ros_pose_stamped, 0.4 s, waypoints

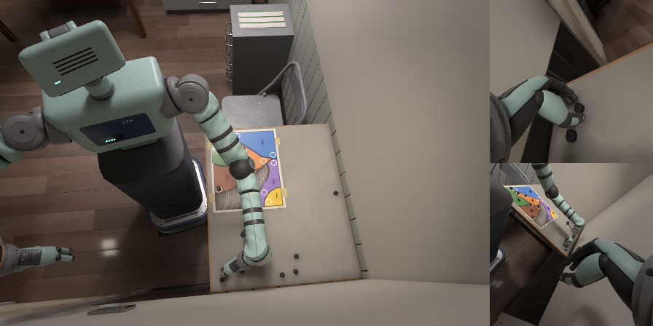R 402 -198 359, 0 1 -100, 27 96 1, 15, tips 13 25 105, 18 53 105, 3 54 105. L 554 207 20, 0 -2 -100, -29 96 -2, 26, tips 13 -20 104, 20 -58 105, 5 -58 105. Base. Camera 572 207 1137, -33 15 -93, 30 95 4
right_pose: {position: {x: 0.4017, y: -0.1982, z: 0.3590}, orientation: {x: -0.134, y: -0.991, z: -0.003, w: 0.000}}
right_gripper: {position: 0.0154}
right_thumb: {thumb_x: 0.0125, thumb_y: 0.0253, thumb_z: 0.1047}
right_index: {index_x: 0.0180, index_y: 0.0531, index_z: 0.1053}
right_middle: {middle_x: 0.0031, middle_y: 0.0536, middle_z: 0.1048}
left_pose: {position: {x: 0.5535, y: 0.2065, z: 0.0199}, orientation: {x: -0.146, y: 0.989, z: -0.008, w: 0.001}}
left_gripper: {position: 0.0259}
left_thumb: {thumb_x: 0.0129, thumb_y: -0.0197, thumb_z: 0.1041}
left_index: {index_x: 0.0196, index_y: -0.0580, index_z: 0.1053}
left_middle: {middle_x: 0.0054, middle_y: -0.0584, middle_z: 0.1050}
base: {forward: 0.0000, left: 0.0000, turn_left: 0.000}

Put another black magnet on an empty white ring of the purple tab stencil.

right_pose: {position: {x: 0.4013, y: -0.1975, z: 0.3592}, orientation: {x: -0.135, y: -0.991, z: -0.003, w: 0.002}}
right_gripper: {position: 0.0153}
right_thumb: {thumb_x: 0.0127, thumb_y: 0.0260, thumb_z: 0.1042}
right_middle: {middle_x: 0.0031, middle_y: 0.0537, middle_z: 0.1048}
left_pose: {position: {x: 0.5537, y: 0.2058, z: 0.0135}, orientation: {x: -0.141, y: 0.990, z: -0.007, w: 0.002}}
left_gripper: {position: 0.0152}
left_thumb: {thumb_x: 0.0130, thumb_y: -0.0240, thumb_z: 0.1041}
left_index: {index_x: 0.0196, index_y: -0.0520, index_z: 0.1054}
left_middle: {middle_x: 0.0055, middle_y: -0.0527, middle_z: 0.1050}
base: {forward: 0.0003, left: -0.0001, turn_left: 0.000}
